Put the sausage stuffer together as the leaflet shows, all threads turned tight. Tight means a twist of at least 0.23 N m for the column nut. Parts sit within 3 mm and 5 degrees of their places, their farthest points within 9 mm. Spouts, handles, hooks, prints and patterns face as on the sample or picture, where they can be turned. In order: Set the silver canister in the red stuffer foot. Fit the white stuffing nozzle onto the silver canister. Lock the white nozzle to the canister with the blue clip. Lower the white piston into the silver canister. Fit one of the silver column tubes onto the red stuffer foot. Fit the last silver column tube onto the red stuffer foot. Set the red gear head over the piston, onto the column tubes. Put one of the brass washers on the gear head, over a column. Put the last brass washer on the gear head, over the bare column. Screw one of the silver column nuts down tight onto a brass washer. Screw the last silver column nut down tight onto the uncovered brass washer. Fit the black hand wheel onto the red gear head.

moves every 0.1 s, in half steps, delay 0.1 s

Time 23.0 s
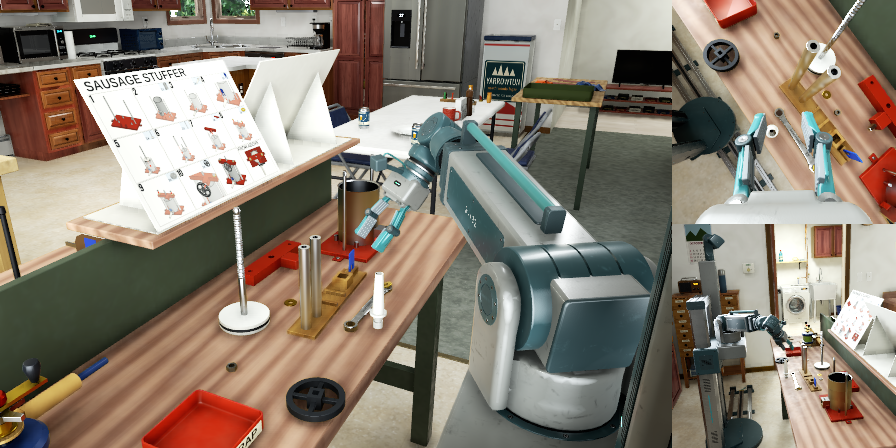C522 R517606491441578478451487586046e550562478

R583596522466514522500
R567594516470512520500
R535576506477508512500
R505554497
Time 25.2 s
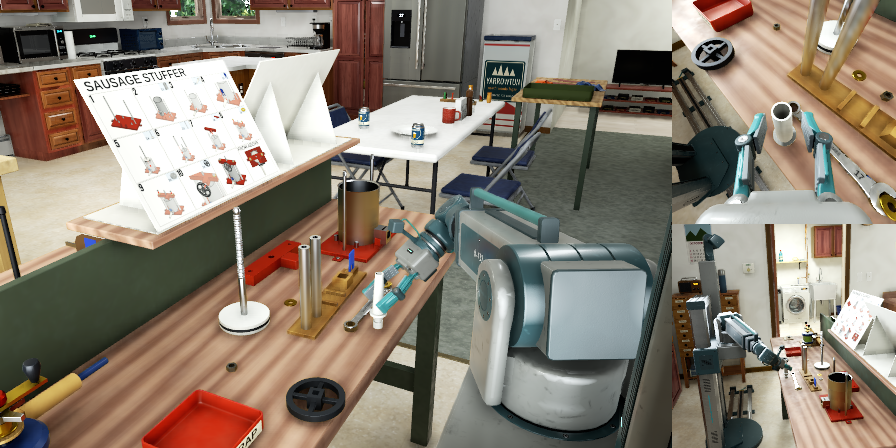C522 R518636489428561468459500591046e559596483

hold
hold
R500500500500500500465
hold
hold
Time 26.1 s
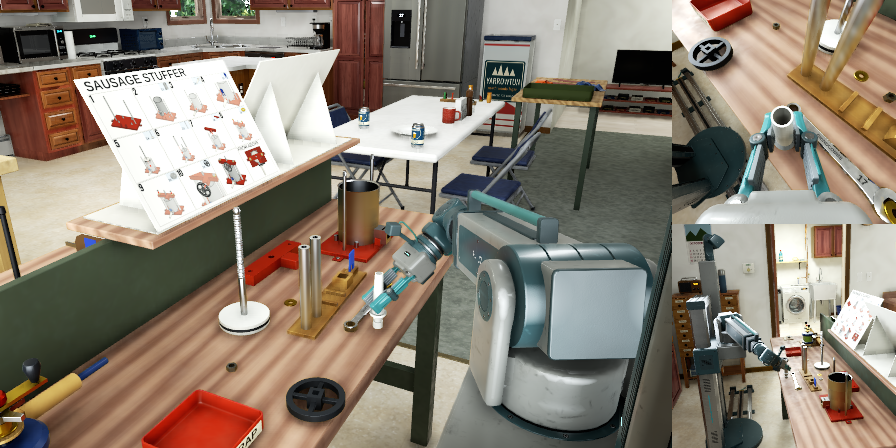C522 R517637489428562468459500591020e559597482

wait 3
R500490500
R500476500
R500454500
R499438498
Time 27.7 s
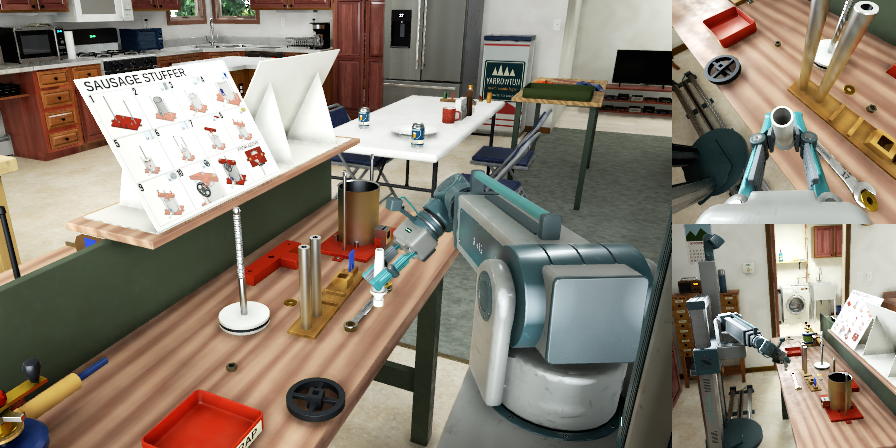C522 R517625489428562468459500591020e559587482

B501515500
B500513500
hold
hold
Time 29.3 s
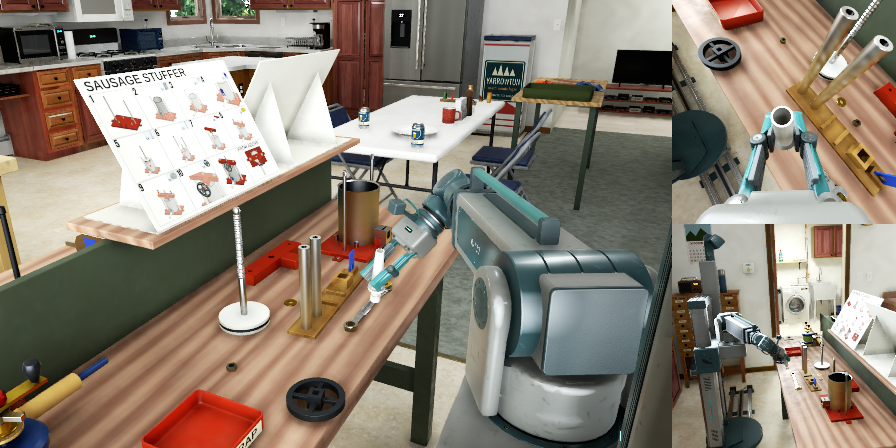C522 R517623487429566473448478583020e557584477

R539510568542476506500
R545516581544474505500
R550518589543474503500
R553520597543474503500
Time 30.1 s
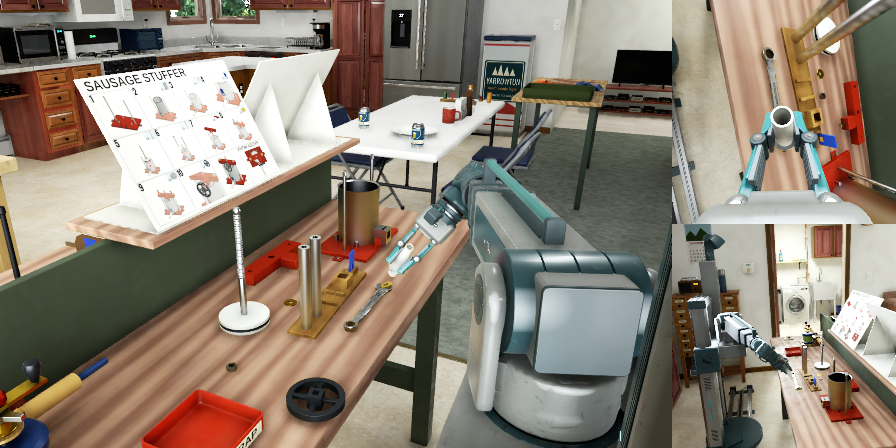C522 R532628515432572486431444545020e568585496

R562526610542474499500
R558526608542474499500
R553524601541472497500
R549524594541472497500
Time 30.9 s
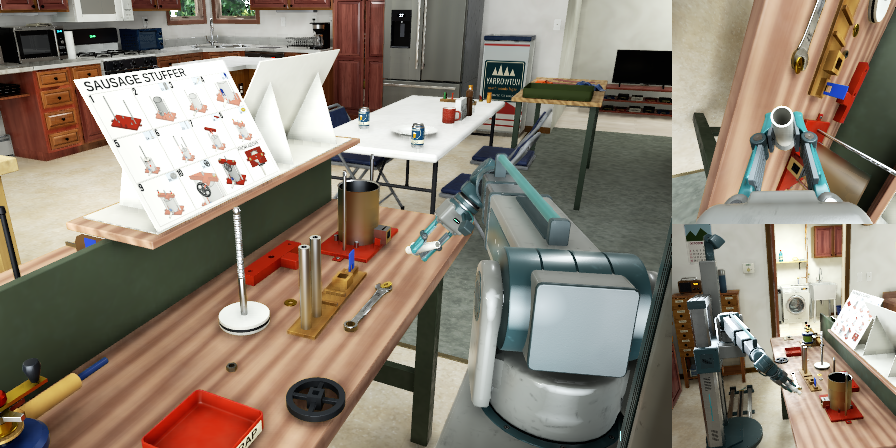C522 R549636547436577499424436493020e581590521

R525518565540470496500
R520516561541472493500
R517516556541472493500
R512514552540470491500
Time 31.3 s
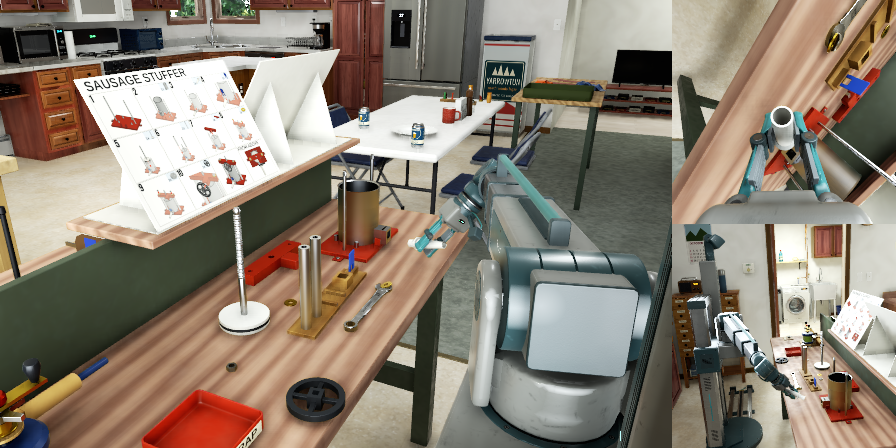C522 R553639557437578506425442467020e585592529

R510514546540470491500
R506512542540470491500
R502512537538470489500
R498512534538470489500
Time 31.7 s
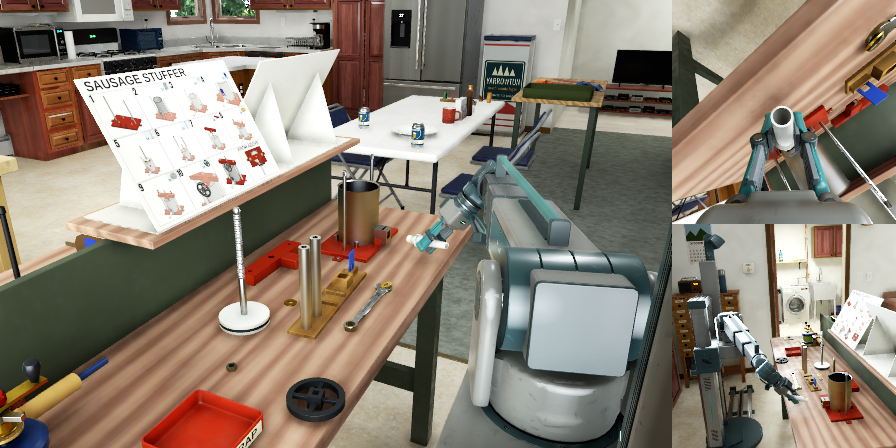C522 R555641565440579513431456443020e585594533

R498512534537470488500
R499512532537470488500
R499512532537470488500
R497512533537470488500
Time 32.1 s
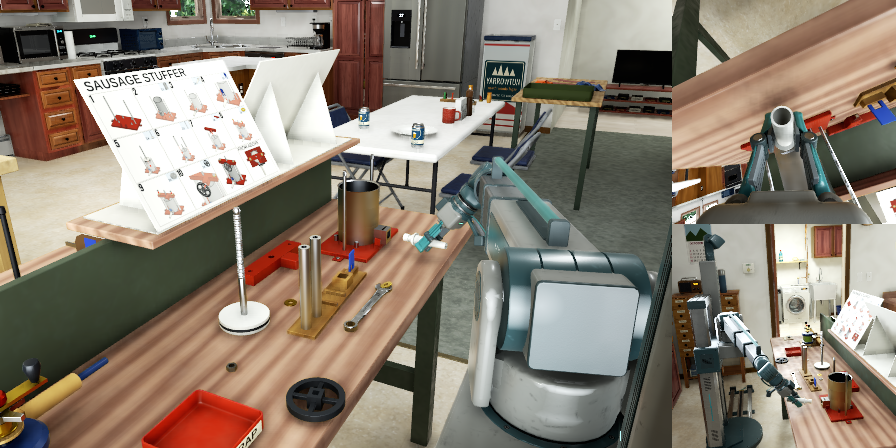C522 R555643570442579519440475424020e584595535

R490510535536472486500
R483510537535474487500
R472508535527480490500
R466504529
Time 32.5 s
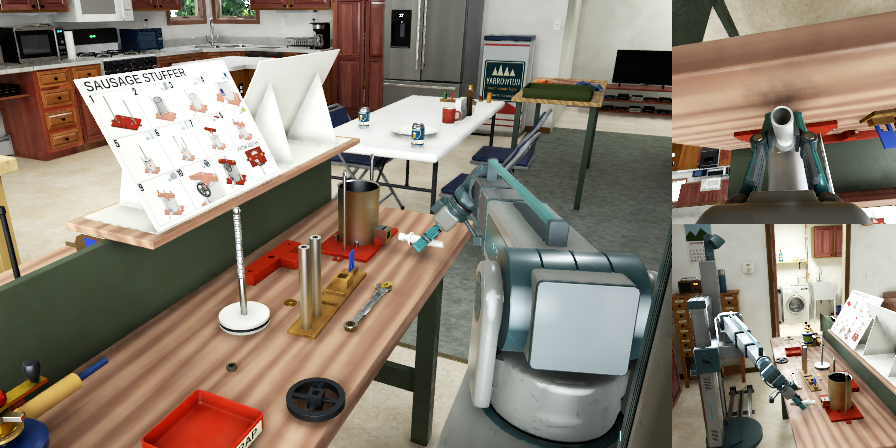C522 R553645576444579526452495413020e582597536

R470502520
R483500511
hold
R500500500500500500500
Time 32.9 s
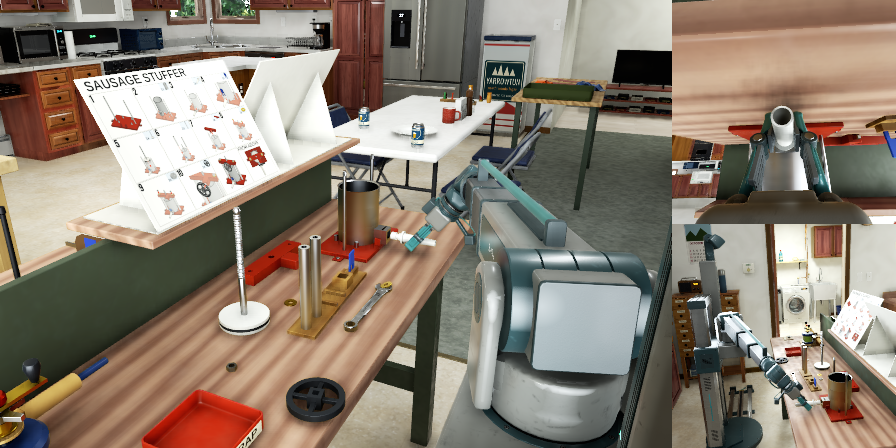C522 R549645579445579528455500411020e577597539

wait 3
R498498501
R495498503499498498500
R492498505
R490498507
R489500505500498500500
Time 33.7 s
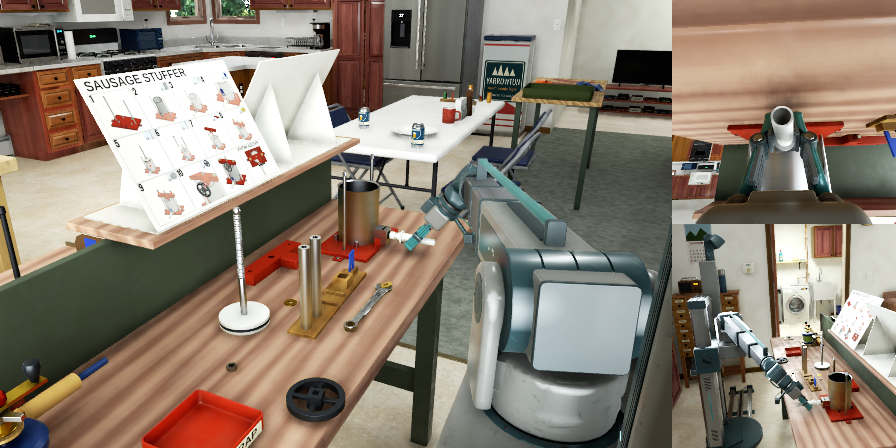C522 R548645580445579527456500410020e577597539

R489500505
R487500506
R487500506
R487500506
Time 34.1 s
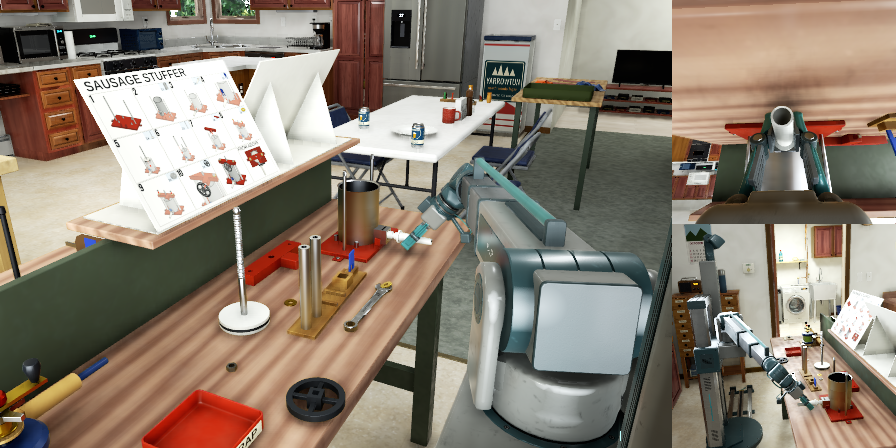C522 R546645581445579527456500410020e575597541

R487500506
R487500506
R487500506
R490500507
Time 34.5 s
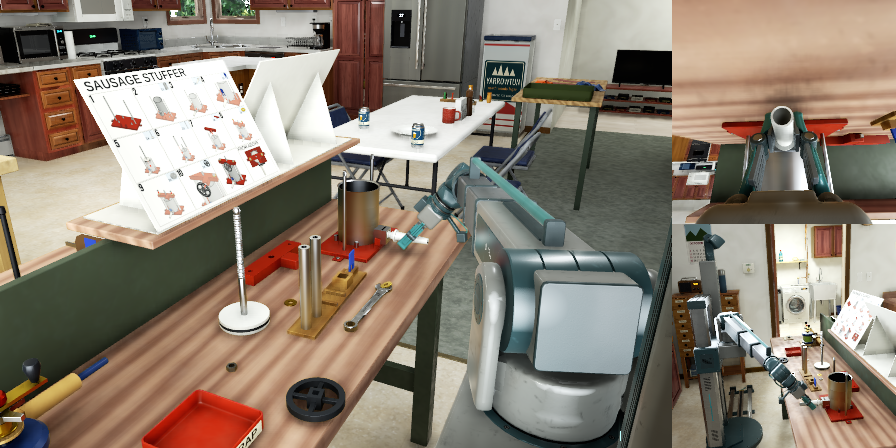C522 R544645582445579527456500410020e573597542

R490500507
R490500507
R487500506
R487500506
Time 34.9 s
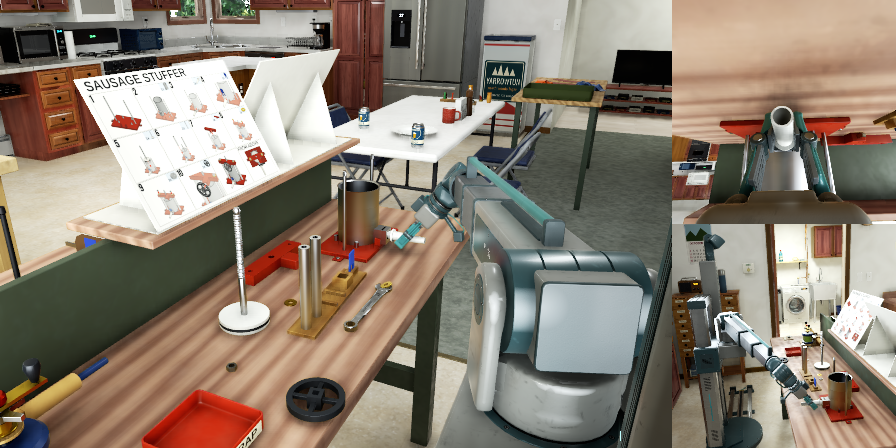C522 R542645583445579527456500410020e572597543

R487500506
R489500505
hold
hold
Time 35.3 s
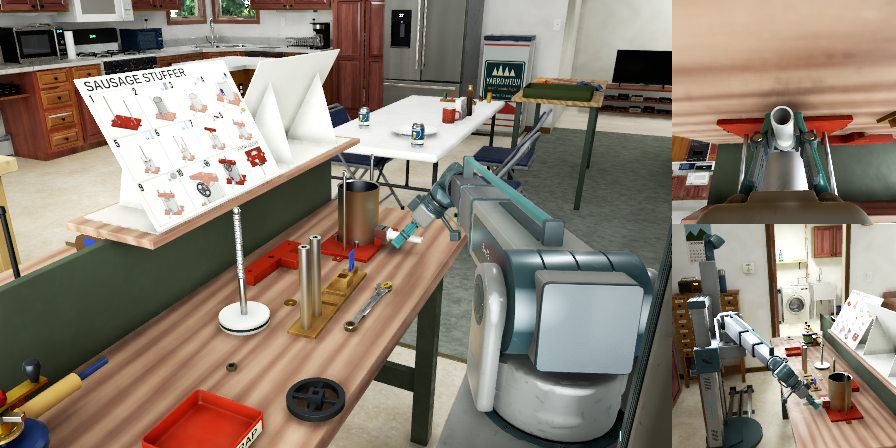C522 R540645584445579527456500410020e570597544

hold
hold
R500500500500500500516
hold
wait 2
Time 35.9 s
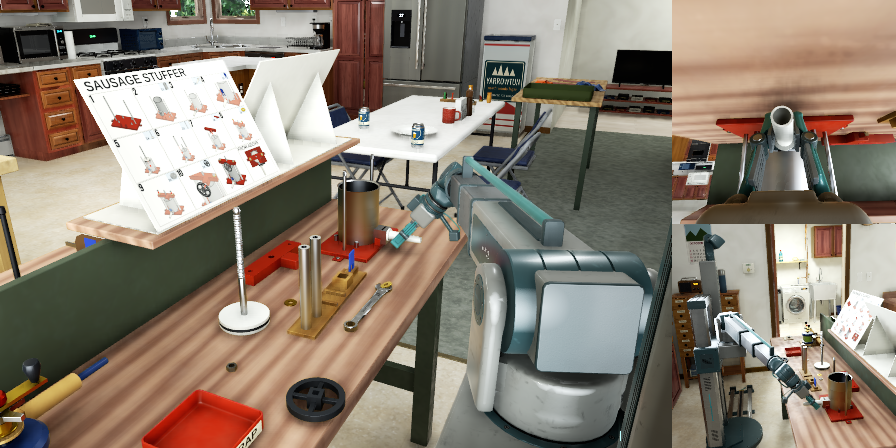C522 R540645584445579527456500410023e570597544

hold
hold
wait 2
R509488496
R518472491
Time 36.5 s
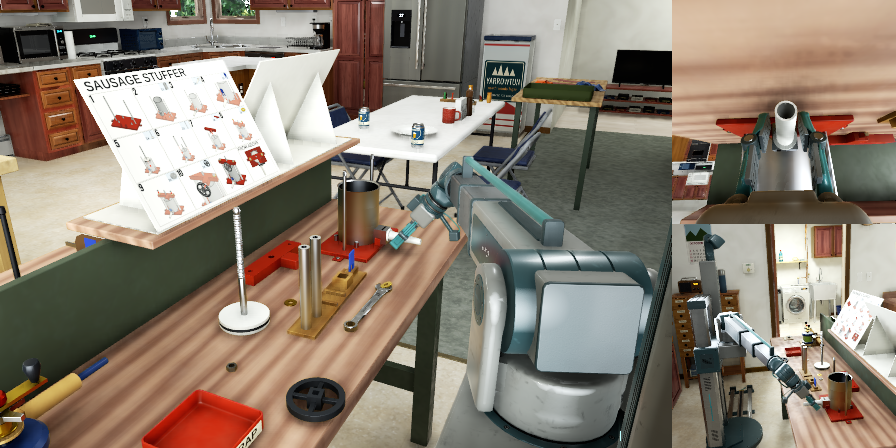C522 R540645584445579527456500410036e570597544

R531446478499500498500
R534428464498498494503
R512420442495498489500
R481424422492496484505
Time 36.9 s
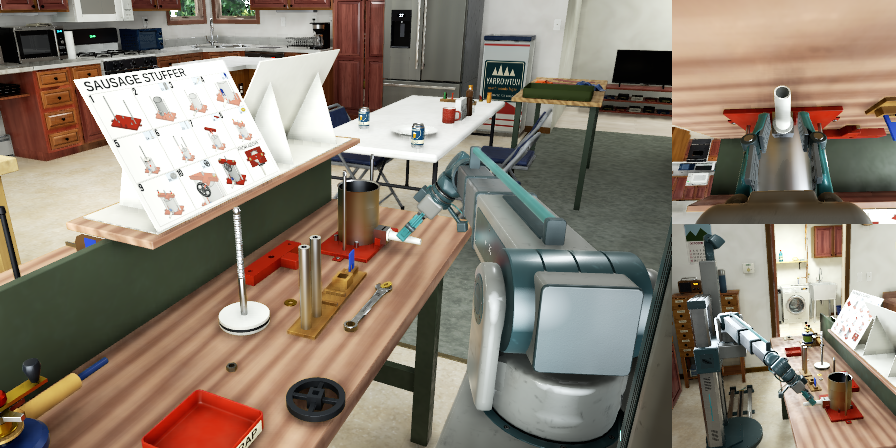C522 R545637580446580526457500410037e573591541

R448436408492496484500
R426446400493496485500
R415456398495498489500
R410460398496498491504
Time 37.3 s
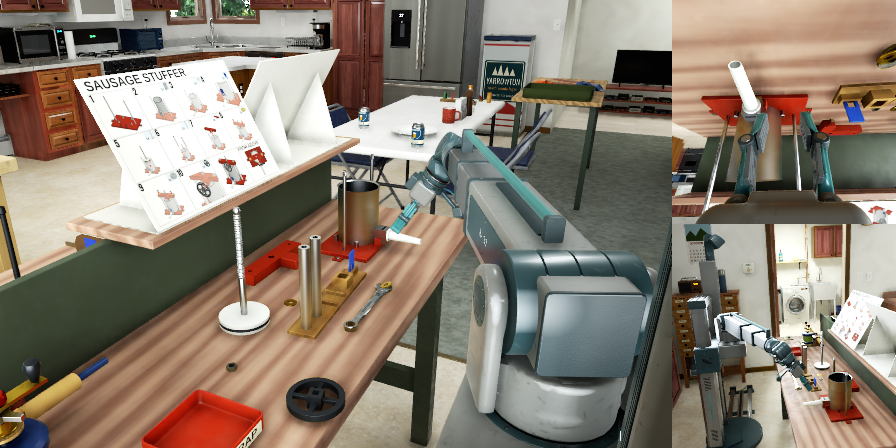C522 R537626565453585522458500409041e565579530

R407464400496498491500
R407470403496496491500
R407488415494496487500
R412512431491496487500
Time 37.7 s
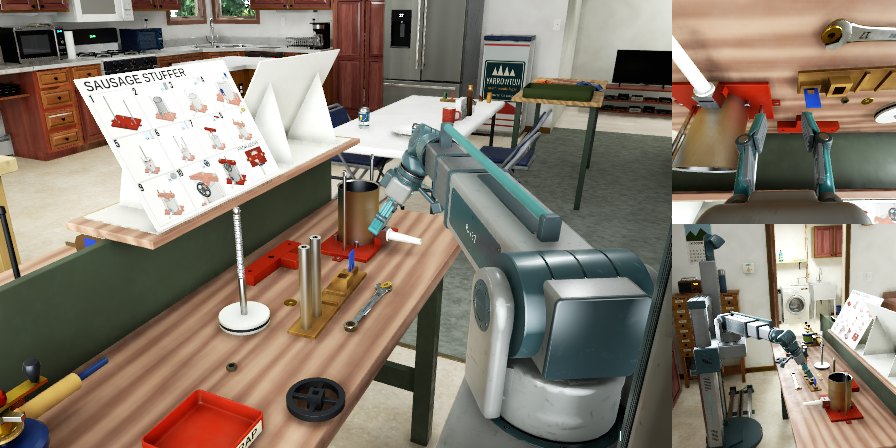C522 R522621549458588520459501409045e550572515

R432530458492496488500
R455538482
R478528495
hold
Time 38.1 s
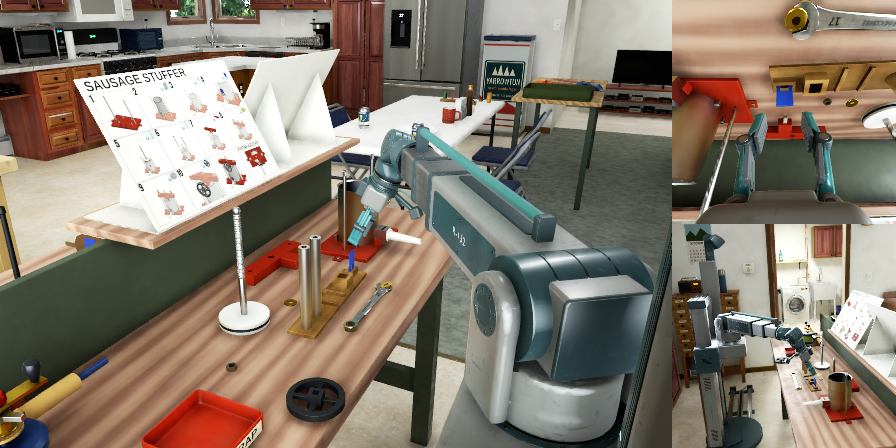C522 R511625543463592516461500408045e537573509

hold
hold
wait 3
R495514503
R489528505
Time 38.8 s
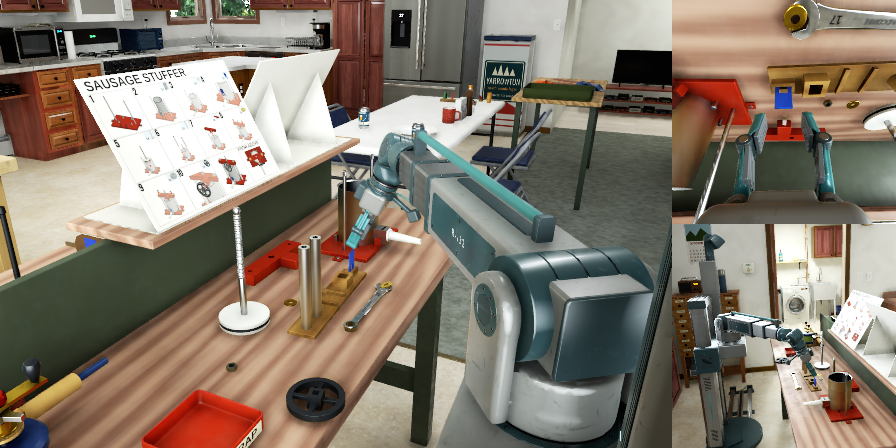C522 R511626543463591515461500408045e536574509

R483544506
R479552509
R481548507
R485536507
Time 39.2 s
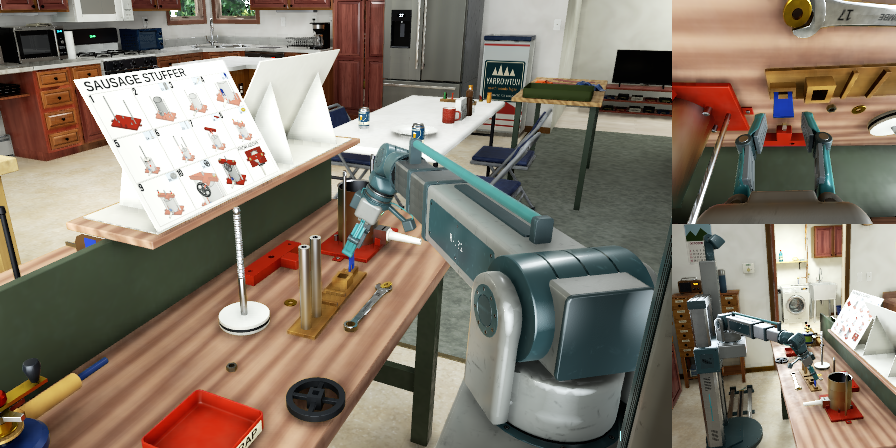C522 R508633544463591515461500408045e534579510

R492522503
R497510502
hold
hold
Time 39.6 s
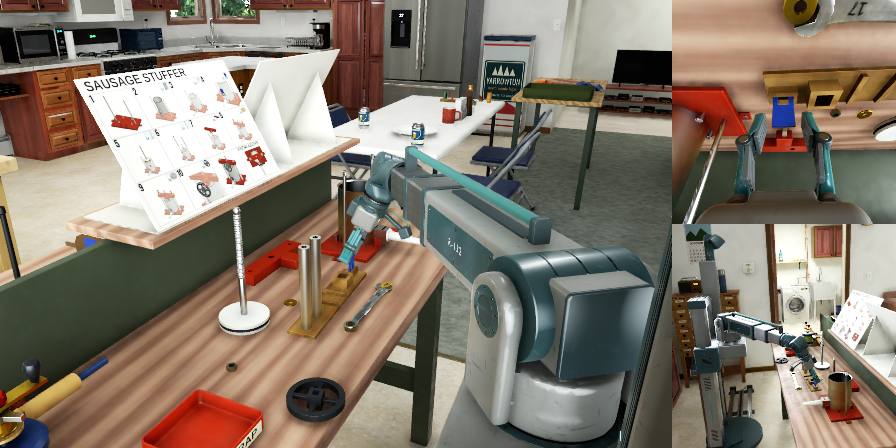C522 R506636544463591515461500408045e533583511

R500500500500500500473
hold
hold
hold
hold
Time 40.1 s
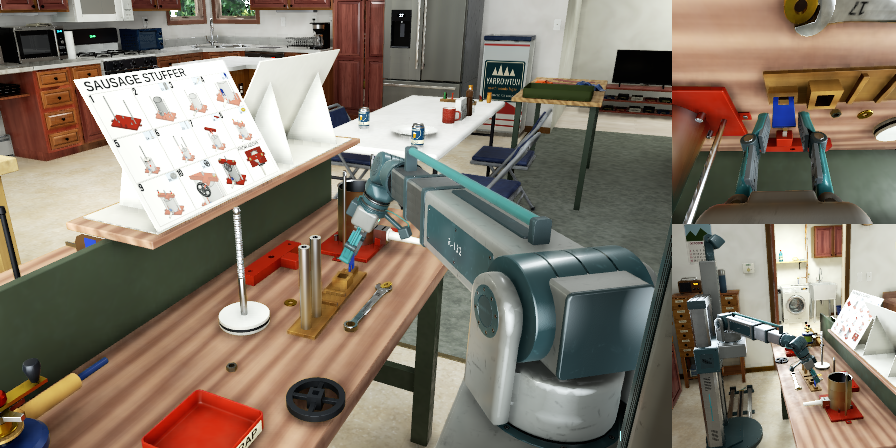C522 R506636544463591515461500408031e533583511

hold
hold
hold
R500482500
R502462503
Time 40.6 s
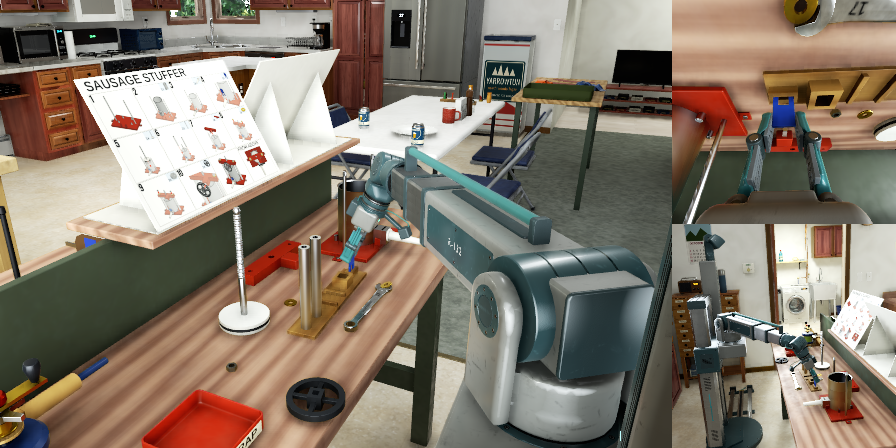C522 R506636544463591515461500408027e533583511

R514434517500504500500
R528416539500508500500
R546418571500510500500
R560432597500510500500
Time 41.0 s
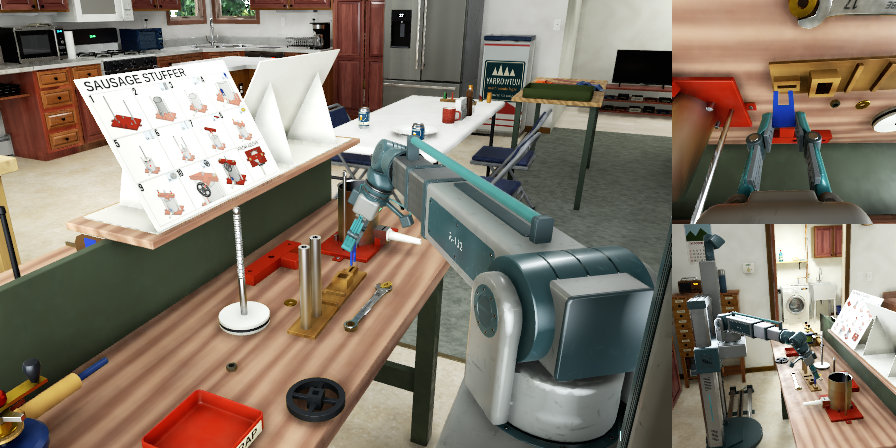C522 R508628547463591516460500408027e534576513

R568448616
R571460625
R569466629500502500500
R566474629500502500500
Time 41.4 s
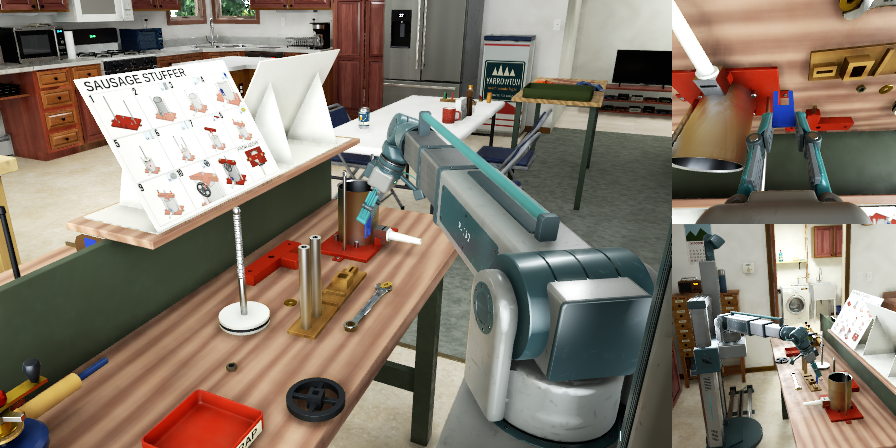C522 R518618563464591518456500410027e542567528

R555496626
R542518613502502499500
R525538579
R511546543
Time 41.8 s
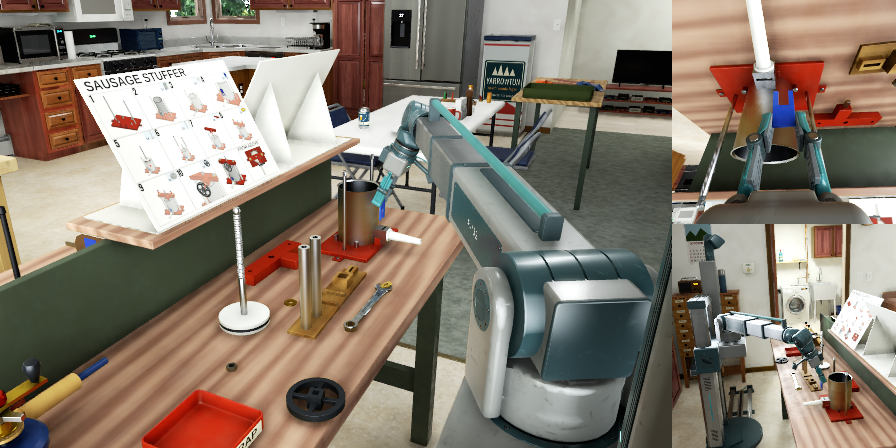C522 R528616584464591518455499411027e550566549

R503536515
hold
hold
R500502500
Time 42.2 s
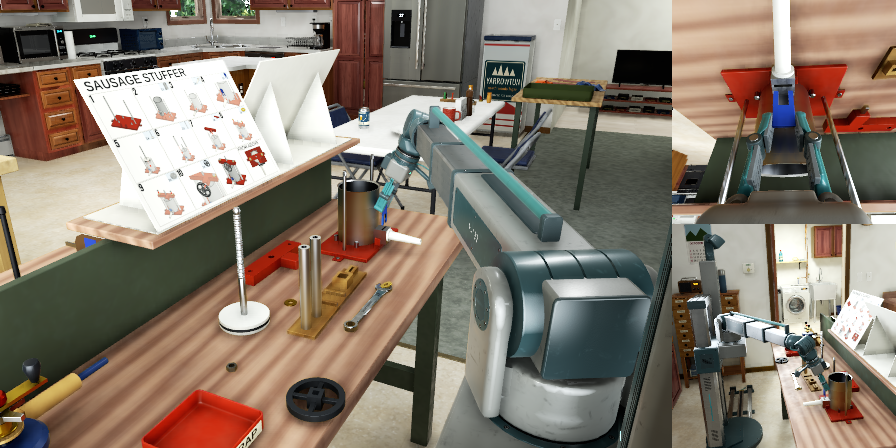C522 R529622589464591518455500411027e551571554

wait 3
R500502500
R500504500
R498508501
R498512501
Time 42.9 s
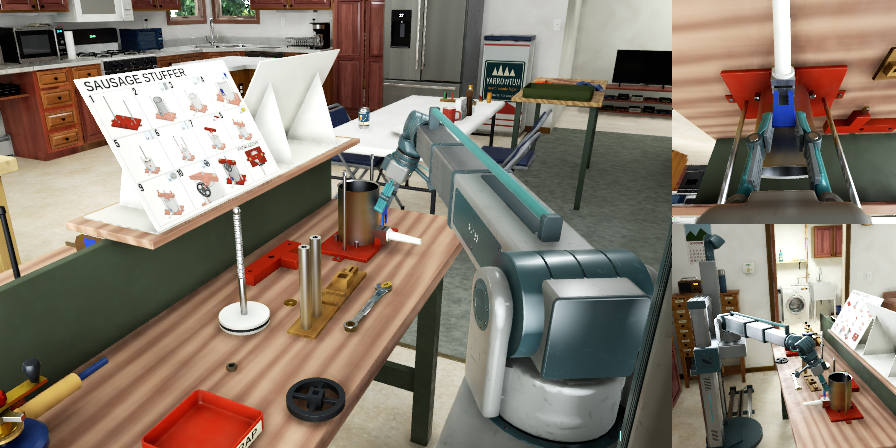C522 R529623589464592518455500411027e551571554

R498514501
R500514500
R500514500
R500514500
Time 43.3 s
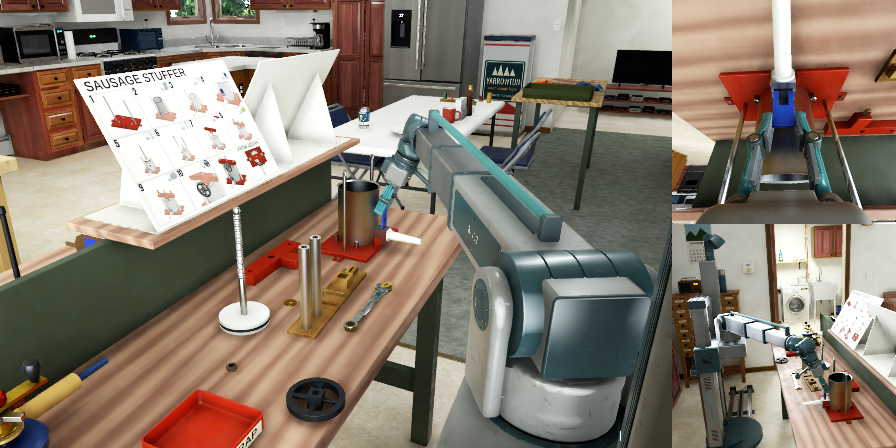C522 R529625589464592518455500411027e551573554

R500514500
R500516500
R500518500
hold
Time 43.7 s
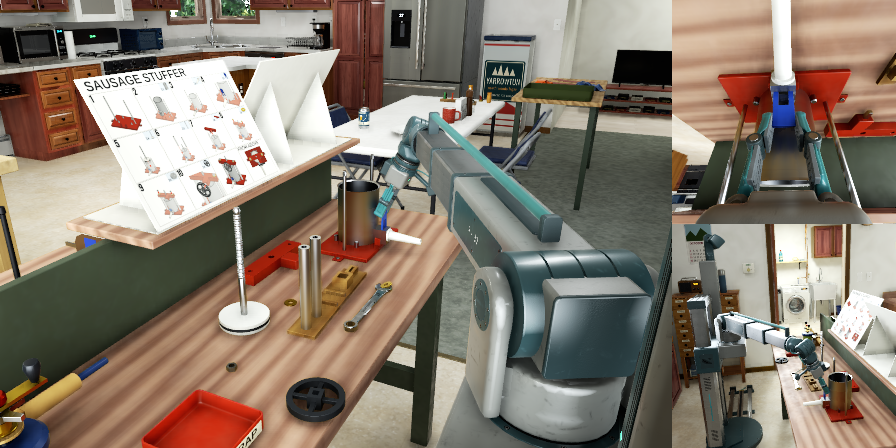C522 R529626589464591519455501411027e551574554

hold
hold
hold
R498520501
R498532501
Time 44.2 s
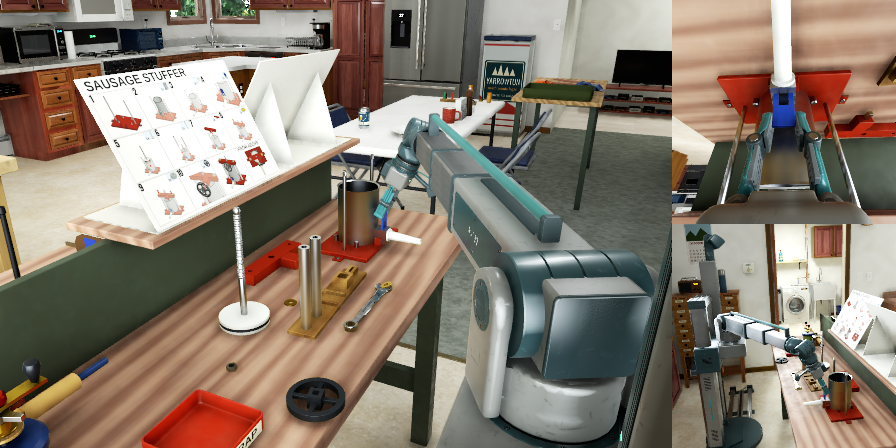C522 R529627589464591519455501411027e551575553

R498540501
R497544502
R497546502
R497544502
